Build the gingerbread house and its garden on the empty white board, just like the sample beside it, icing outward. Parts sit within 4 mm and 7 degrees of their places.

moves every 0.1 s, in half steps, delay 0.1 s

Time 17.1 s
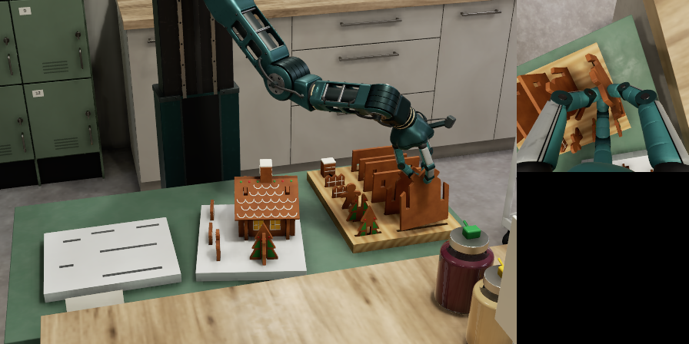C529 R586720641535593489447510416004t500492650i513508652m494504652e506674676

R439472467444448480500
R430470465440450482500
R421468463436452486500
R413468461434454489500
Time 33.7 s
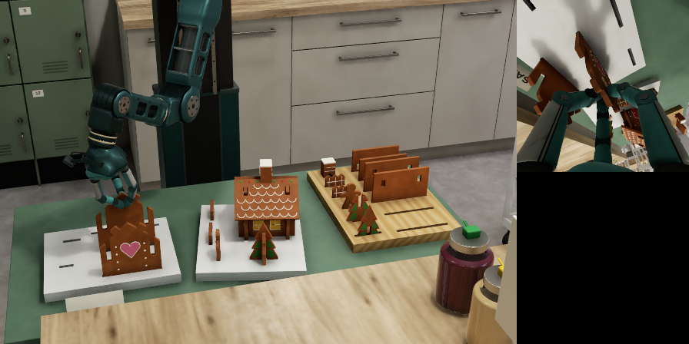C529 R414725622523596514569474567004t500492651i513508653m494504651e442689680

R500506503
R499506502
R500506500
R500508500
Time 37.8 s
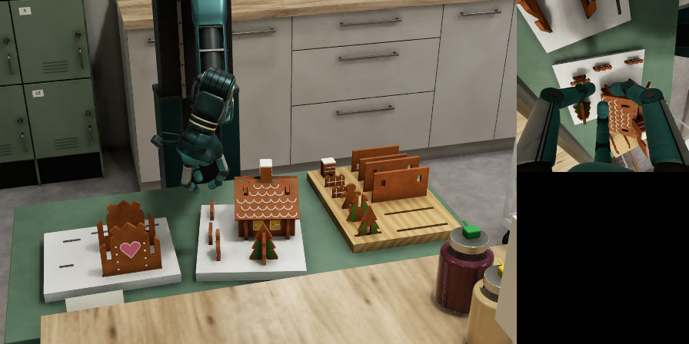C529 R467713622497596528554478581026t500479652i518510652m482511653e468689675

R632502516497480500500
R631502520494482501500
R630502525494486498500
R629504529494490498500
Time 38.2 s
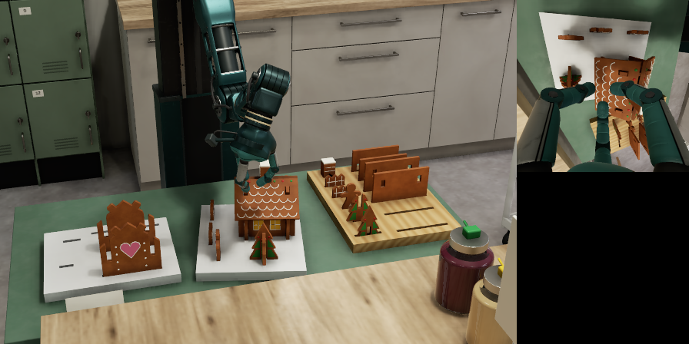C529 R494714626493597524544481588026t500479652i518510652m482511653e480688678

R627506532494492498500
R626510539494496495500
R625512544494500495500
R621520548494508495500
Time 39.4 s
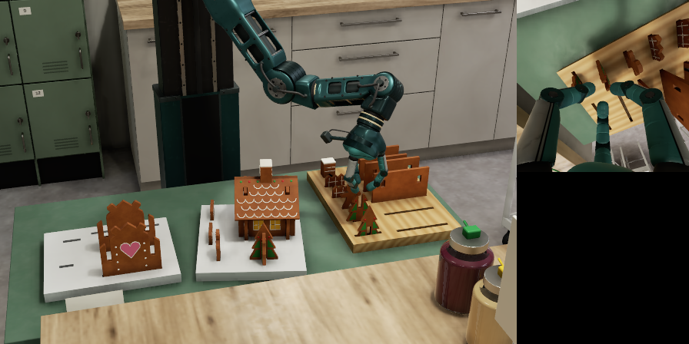C529 R554733651498600506570497571026t500479652i518510652m482511653e508680690

R500506500498506499500
hold
hold
R500508500
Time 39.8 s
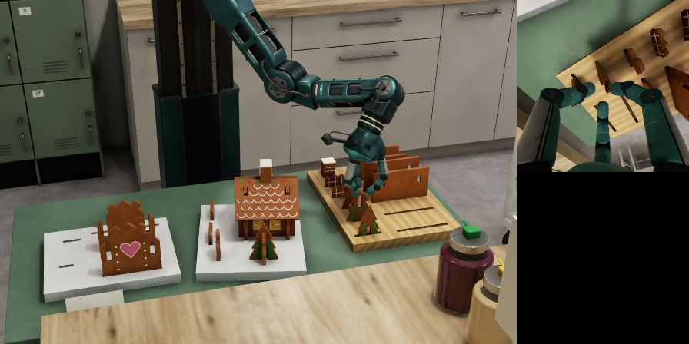C529 R554734651499600505572497569026t500479652i518510652m482511653e509680690

R502520501
R500536500
R500546500
R500554500
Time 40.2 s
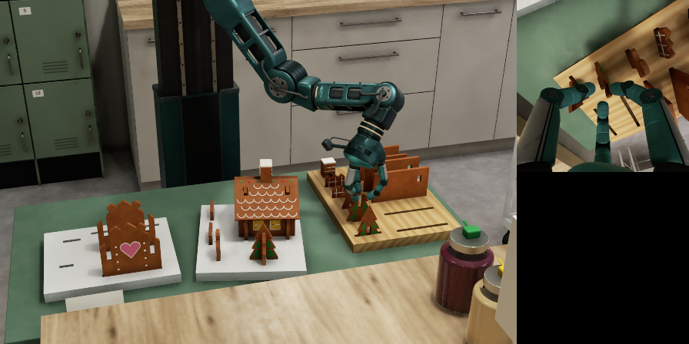C529 R554740651499600505572497569026t500479652i518510652m482511653e509680690

R500552500t500503500i498499500m503498500
R500540500t500505500i496498500m505497500
R500528500t500505500
R500514500t500505500i496498500m505497500
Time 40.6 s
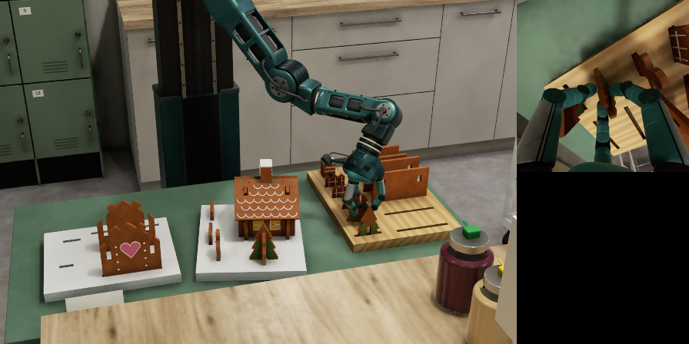C529 R554748651499600505572497569020t500482652i516509652m485509653e509679690

Rt500505500i496498500m505497500
Rt500505500i496498500m505497500
Rt500505500i499500500m505497500
Rt500500499m506497499
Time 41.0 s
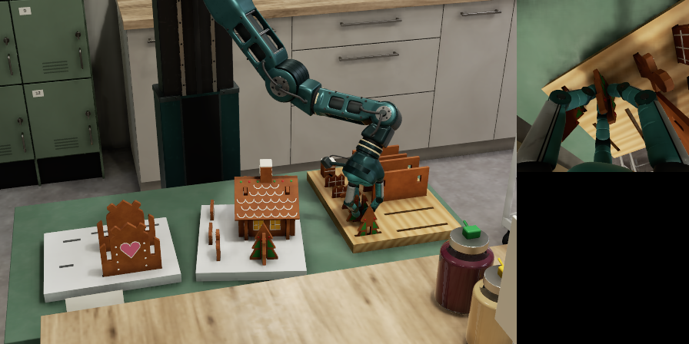C529 R554749651499600505572497569011t500488653i514508653m489506654e509679690

Rt500499500m506496499
Rt500503499i495497498m505497498
Rt500508497i489494495m509495494
Rt500512495i484491492m513492491
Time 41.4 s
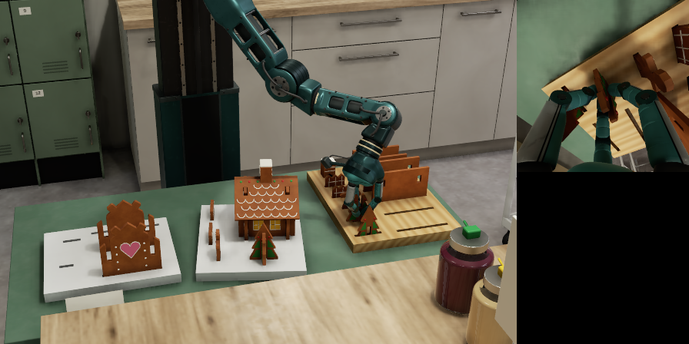C529 R554749651499600505572497569008t500489652i514508653m492504654e509679690

Rt500511495i484491491m514492490
Rt500509495
Ri484491491
R500496500
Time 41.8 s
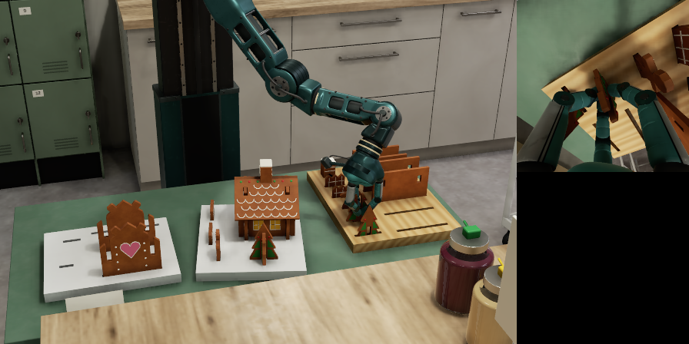C529 R554749651499600505572497569004t500492651i514508653m494504652e509679690

R500492500m512493492
R500484500
R500476500
R500468500
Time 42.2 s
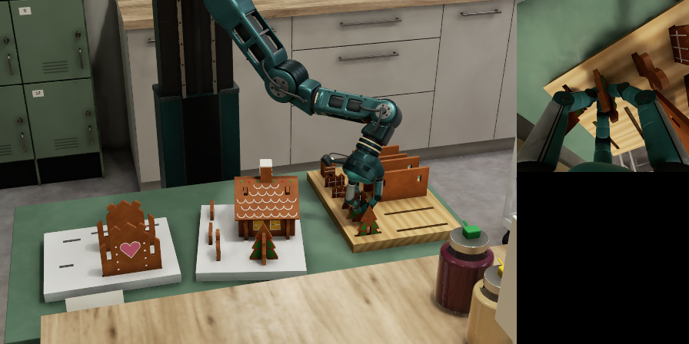C529 R554746651499600505572497569004t500492651i514508653m494504652e509680690

R500468500
R500478500
hold
hold
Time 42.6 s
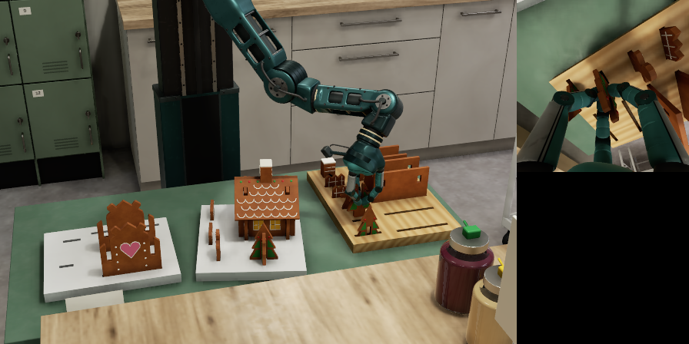C529 R554742651499600505572497569004t500492651i514508653m494504652e508680690

hold
R494486495501492508500
R485472490506482518500
R473450480510468532500
R457434470516460544500
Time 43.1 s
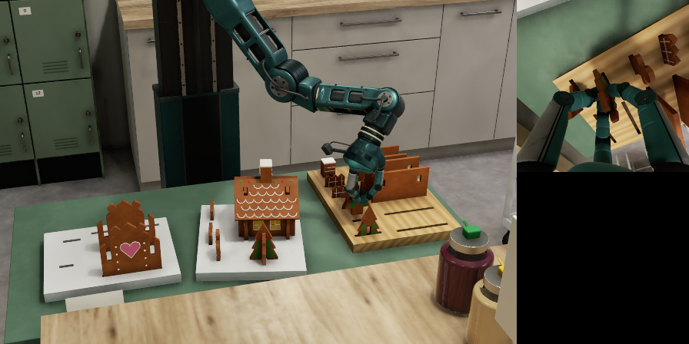C529 R552738650490599507566501575004t500492651i514508653m494504652e511678689

R442420457520460551500
R427418444523468550500
R413426436523478548500
R403438433524486543500
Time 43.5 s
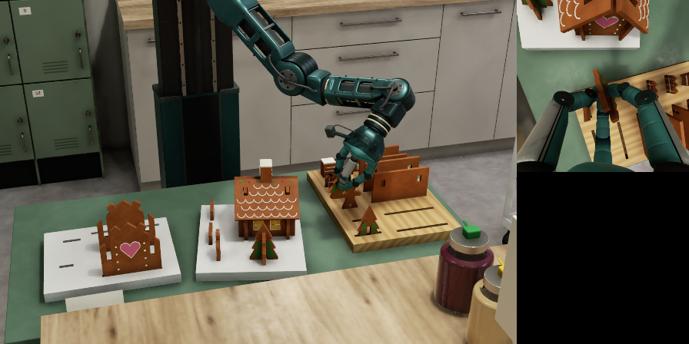C529 R538722641455588514543508590004t500492651i514508653m494504652e515671681

R393450435525494539500
R388460438526500534500
R382470444525506529500
R379476449526510524500
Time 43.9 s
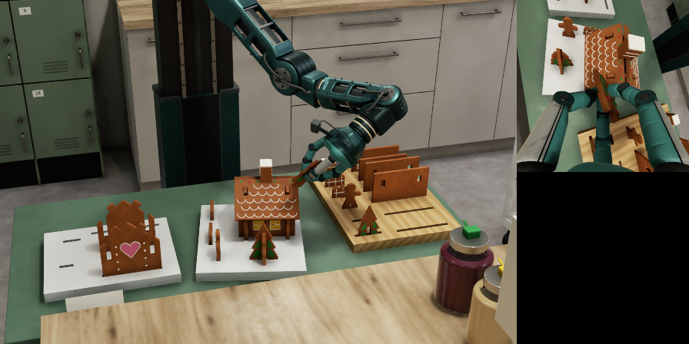C529 R515712628434570527539501592004t500492651i514508653m494504652e509668670

R374482455525514520500
R371486458523514516500
R368490461522516511500
R369494464521516509500
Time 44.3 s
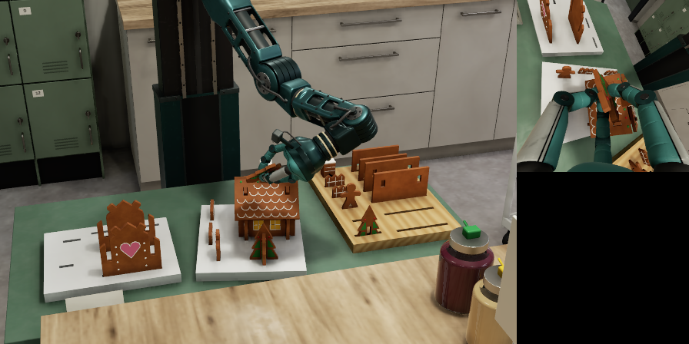C529 R489708619429554545548491587004t500492651i514508653m494504652e498668660

R369496467517516504500
R366498470514514501500
R367500473510514498500
R365502474507512495500
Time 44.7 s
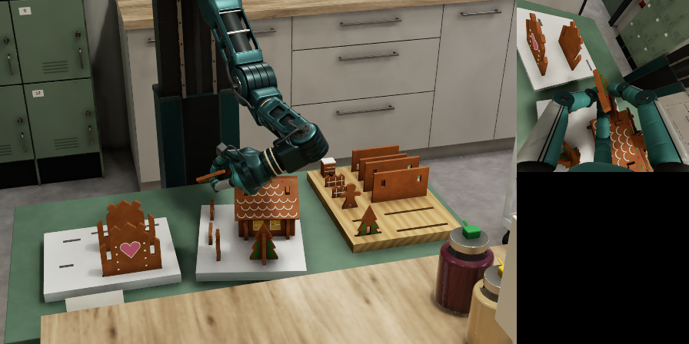C529 R462707613434546559558482579004t500492651i514508653m494504652e484668653

R366506477502512491500
R366510477498510490500
R366514480493508486500
R368518481487506484500
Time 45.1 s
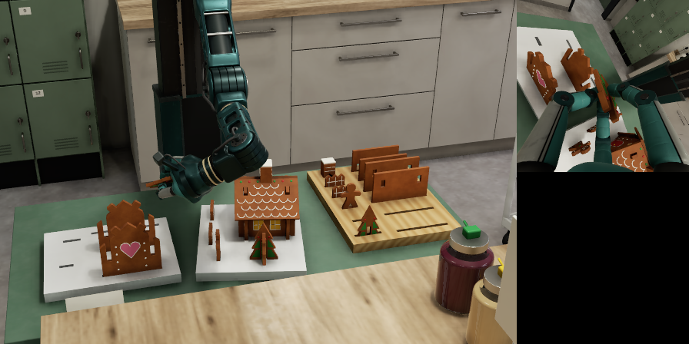C529 R434708608443550565564477574004t500492651i514508653m494504652e468667648

R368526484481506482500
R370534488478506479500
R376548491471506476500
R381562493462508471500
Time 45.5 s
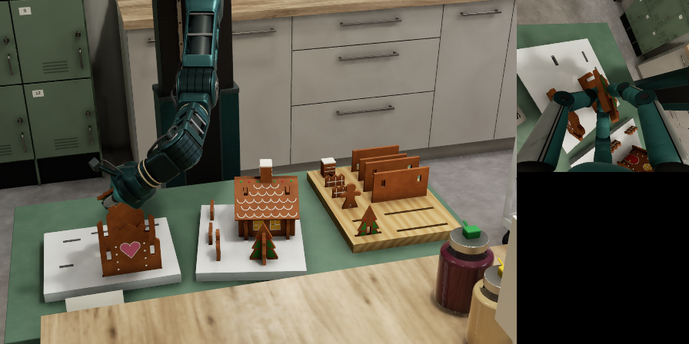C529 R408715605454565560564478573004t500492651i514508653m494504652e451668649

R392578499451510468500
R402586502444512464500
R424588507440516463500
R447580505441518464500
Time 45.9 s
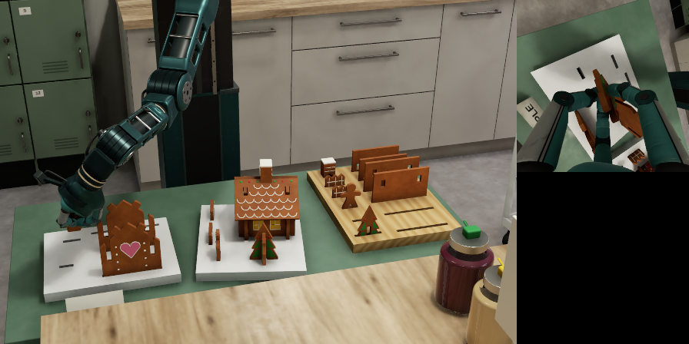C529 R387732604477590536566487574004t500492651i514508653m494504652e435673659

R471560504453516472500
R486538501467512480500
R497518500482506490500
hold
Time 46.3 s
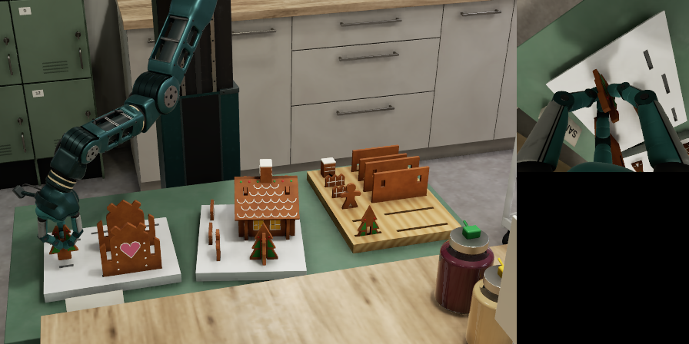C529 R381743605497599509572496569004t500492651i514508653m494504652e431678667

hold
hold
R501504496
R504506493
